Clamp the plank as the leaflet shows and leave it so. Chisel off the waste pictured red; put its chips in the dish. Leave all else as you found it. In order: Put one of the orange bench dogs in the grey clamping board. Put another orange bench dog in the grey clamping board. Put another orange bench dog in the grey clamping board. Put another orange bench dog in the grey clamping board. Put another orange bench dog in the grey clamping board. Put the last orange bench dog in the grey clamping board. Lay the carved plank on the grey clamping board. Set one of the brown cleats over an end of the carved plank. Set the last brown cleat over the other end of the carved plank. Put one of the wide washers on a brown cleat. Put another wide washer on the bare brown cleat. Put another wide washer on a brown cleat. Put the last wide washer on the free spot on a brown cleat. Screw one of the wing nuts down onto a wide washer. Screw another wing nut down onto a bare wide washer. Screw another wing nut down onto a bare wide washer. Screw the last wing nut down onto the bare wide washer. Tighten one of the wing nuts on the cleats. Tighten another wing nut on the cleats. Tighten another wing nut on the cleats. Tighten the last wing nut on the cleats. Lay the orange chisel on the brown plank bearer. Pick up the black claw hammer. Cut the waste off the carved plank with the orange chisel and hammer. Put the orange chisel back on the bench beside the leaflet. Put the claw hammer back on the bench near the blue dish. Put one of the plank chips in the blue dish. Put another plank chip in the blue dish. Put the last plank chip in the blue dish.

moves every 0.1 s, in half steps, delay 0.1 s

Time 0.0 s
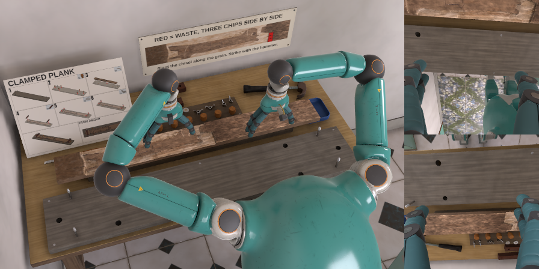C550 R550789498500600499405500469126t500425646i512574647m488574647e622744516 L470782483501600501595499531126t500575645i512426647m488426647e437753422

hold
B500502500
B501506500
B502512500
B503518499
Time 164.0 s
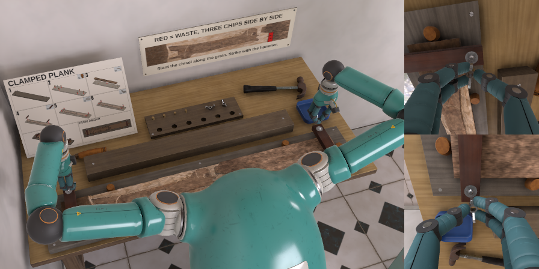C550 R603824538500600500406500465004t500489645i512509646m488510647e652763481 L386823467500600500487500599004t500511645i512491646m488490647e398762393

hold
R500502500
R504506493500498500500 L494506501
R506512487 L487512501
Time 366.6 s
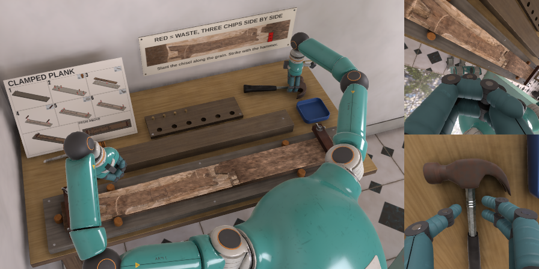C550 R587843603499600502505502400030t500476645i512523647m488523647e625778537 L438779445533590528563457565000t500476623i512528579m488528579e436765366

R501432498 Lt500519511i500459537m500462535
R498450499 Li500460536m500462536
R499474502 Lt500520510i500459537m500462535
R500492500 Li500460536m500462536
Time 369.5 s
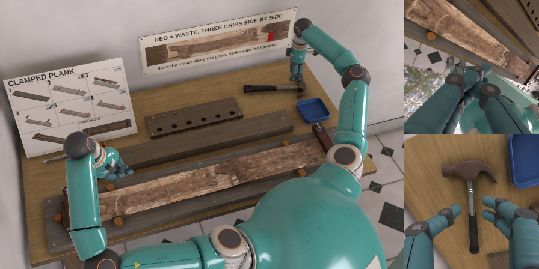C550 R587829603499600502505502400030t500476645i512523647m488523647e624773537 L438779445533590528563457565000t500476633i512520643m488520643e436765366

Lt500501500i500472513m500472512
Lt500490493m500472512
Lt500491494
Li500473510m500471512
Li500474509m500474510
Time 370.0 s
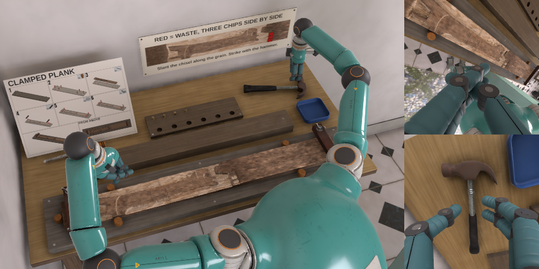C550 R587829603499600502505502400030t500476645i512523647m488523647e624773537 L438779445533590528563457565000t500474633i512519644m488520643e436765366

Lt500496495m500474510
Lt500508504i500465512m500466512
Lt500524512i500441513m500440515
Lt500558520i500419508m500418510
Lt500592515i500407503m500405504
Lt500600511m500407504
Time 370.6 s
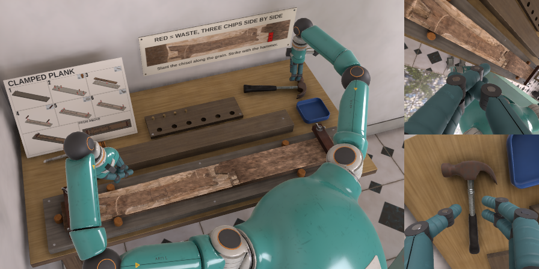C550 R587829603499600502505502400030t500476645i512523647m488523647e624773537 L438779445533590528563457565000t500477637i512520643m488519643e436765366

Lt500598511
Lt500599509i500407506m500407505
Lt500603506
Lt500597506i500410506m500411506
Lt500591507i500421507m500421509
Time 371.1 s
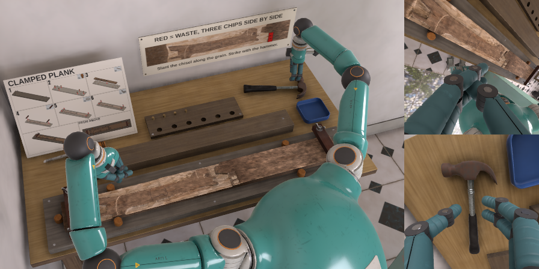C550 R587829603499600502505502400030t500476645i512523647m488523647e624773537 L438779445533590528563457565000t500479641i512514647m488515645e436765366

Lt500555512i500438510m500438512
Lt500525508i500463510m500454512
Lt500498494i500470509m500472509
Lt500492492i500479507m500473508
Li500478508m500472508
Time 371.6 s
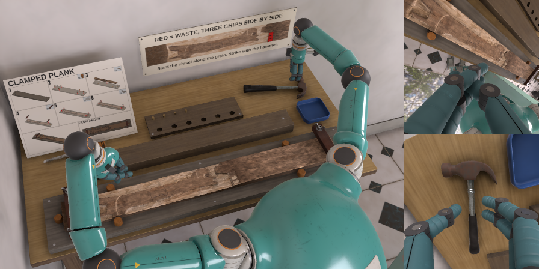C550 R587829603499600502505502400030t500476645i512523647m488523647e624773537 L438779445533590528563457565000t500475635i512516645m488512649e436765366

Lm500476506
Lt500494494i500477509
Lt500494493i500477509m500474506
Lt500505502m500472506
Lt500519510i500454514m500453507
Lt500553519i500429512m500429502
Lt500588517i500408504m500416496
Lt500603512m500414496
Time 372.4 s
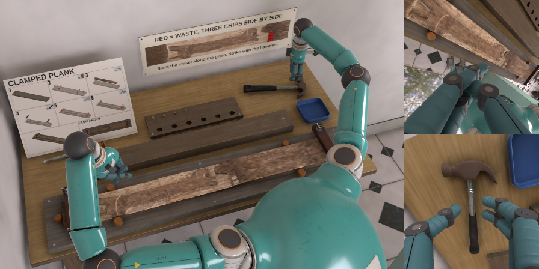C550 R587829603499600502505502400030t500476645i512523647m488523647e624773537 L438779445533590528563457565000t500474633i512512647m488508651e436765366

Lt500605511m500414495
Lt500602511m500419496
Lt500600509m500413493
Lt500600508i500466492m500414494
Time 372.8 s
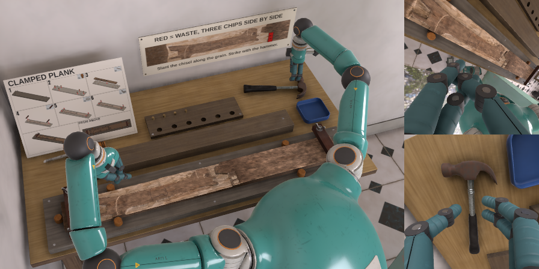C550 R587829603499600502505502400030t500476645i512523647m488523647e624773537 L438779445533590528563457565000t500476639i512445655m488506651e436765366

Rt500496502i500503501m500504501 Li500488496m500417496
Rt500483505i500516504m500517504 Lt500599508i500491496m500420497
Rt500466504i500532503m500535503
Rt500460500i500544499m500539500 Li500497498m500420498
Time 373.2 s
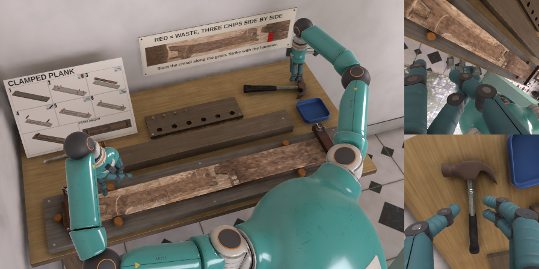C550 R587829603499600502505502400049t500466649i512532650m488532650e624773537 L438779445533590528563457565000t500478641i512423647m488508651e436765366

Rt500466496i500533497m500535496
Ri500522496 Lt500597505m500419497
Rt500489497m500511497 Lt500596506i500500499m500417497
Lt500597506i500502501m500420498
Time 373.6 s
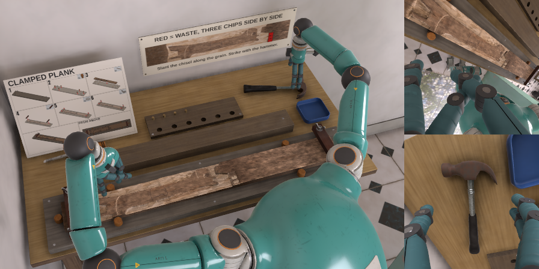C550 R587829603499600502505502400126t500428647i512571648m488571648e624773537 L438779445533590528563457565000t500477640i512422646m488507651e436765366

Lt500596507i500503501m500419498
R498500496t500504500i500497500m500496500 Lt500597505i500503501
R487498479t500513500i500489500m500488500 Lt500595505m500417497
R476498457 Lt500596504m500417499
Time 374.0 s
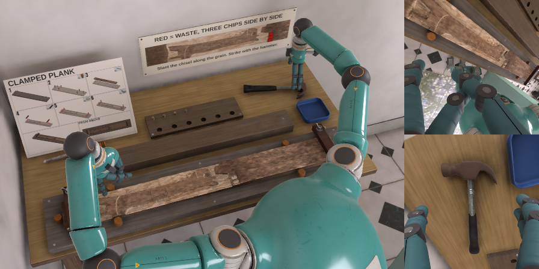C550 R587829602499600502505502400126t500427646i512571647m488571647e625773536 L438779445533590528563457565000t500480642i512425647m488510649e436765366

R461498433500496500500t500510499i500490499m500490499 Lt500595505
R449498415500494500500t500507499i500491499m500490499 Lt500597506m500417497
R443498406500494500500t500506500i500490500m500489500 Lt500595506
R443500406500494500500t500505500i500489500m500488500 Lt500596506
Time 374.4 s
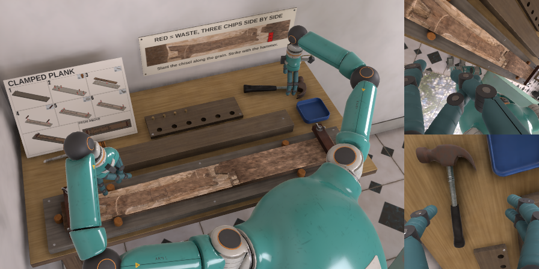C550 R578829587500600503508503400099t500441646i512557647m488556646e633771533 L438779445533590528563457565000t500479642i512426647m488508651e436765366

R443500406500494500500t500506500i500488500m500488498
R441500405499494502500t500507500i500489496m500488494e502490497 Lm500419498
R441500405497492501500t500508500i500489491m500488489e490486500
R442500407497492501500t500509499i500494493m500495493 Lm500417497
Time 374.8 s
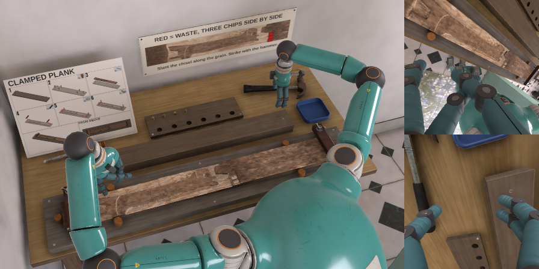C550 R566829566499600503512503401077t500448646i512543645m488541643e633769532 L438779445533590528563457565000t500478641i512426647m488508651e436765366

R442502407500494500500t500509496i500496493m500497494 Lt500595506m500419498
R441500405500494500500t500509492i500497496 Lt500596506m500417497
R441498405499494502500t500508491i500499498m500500499
R441500405499494502500t500508499i500495499m500495499
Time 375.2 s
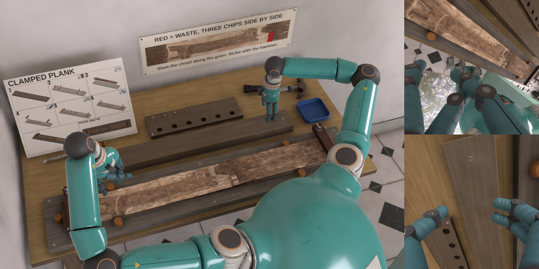C550 R553829545500600503517503402059t500460640i512536637m488536635e627768535 L438779445533590528563457565000t500479642i512426647m488508651e436765366

R440500406500494500500t500499501i500500499m500499500e442492514 Lt500595506m500419498
R441500405500492500500t500500497i500500499m500501500e432488512 Lt500596505m500417497
R443500406500492500500t500504498i500497499m500497499e426492510 Lt500594505m500419498
R441500405499494502500t500500497i500501499m500501500e418494507 Lt500598503m500417497
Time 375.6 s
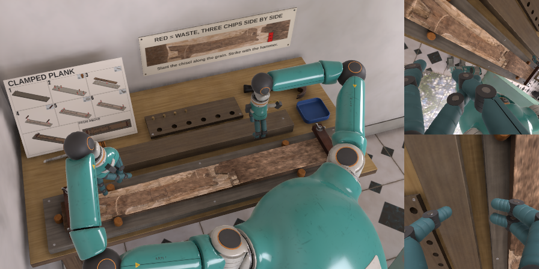C550 R541829524499600504522504403055t500463637i512535636m488534635e612767537 L438779445533590528563457565000t500480643i512426647m488508651e436765366

R441500405499494502500t500500498i500501500m500501500e411494503 Lt500597504m500419498
R443500406500494500500e406492496 Lt500596505m500417497
R444502404500494500500e403490490 Lm500419498
R449502405500494500500e403490483 Lm500417497
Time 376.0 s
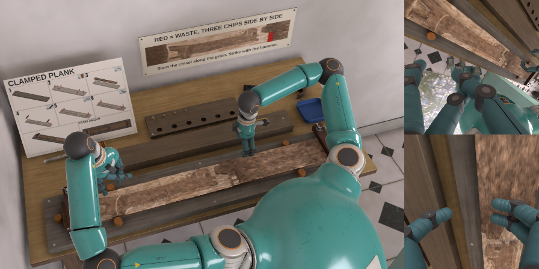C550 R529829503499600504526504404054t500464635i512535635m488535635e592765537 L438780445533590528563457565000t500478642i512426647m488508651e436765366

R465506402499494502500e414490478 Lm500419498
R484510402499496502500 Lt500596506m500420498
R500510422 Lt500597506m500417497
R508510445 Lt500596506m500419498
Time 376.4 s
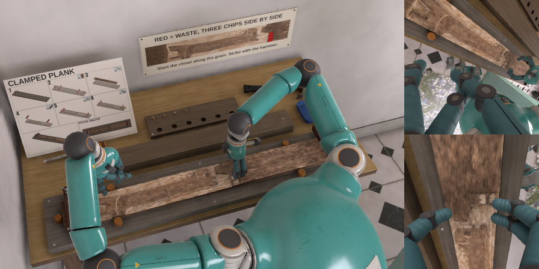C550 R523830483499600504530504405054t500464635i512535635m488535635e576763532 L438779445533590528563457565000t500478641i512426647m488507651e436764366

R507506471 L500500500t500597505
Lt500596505
Lt500596506m500417497
Lm500419498
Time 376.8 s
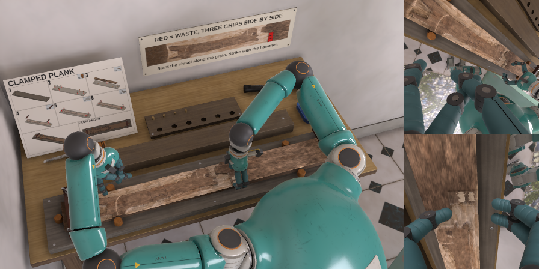C550 R524831477499600504530504405054t500464635i512535635m488535635e574763531 L438779445533590528563457565000t500479642i512426647m488508650e436764366

Lt500596504m500417497
Lt500595505m500419498
Lt500596505m500420498
R502504497 Lt500596506m500419497
R511518481 Lt500596505m500418497
R516532470498498499500 Lt500595506m500420497
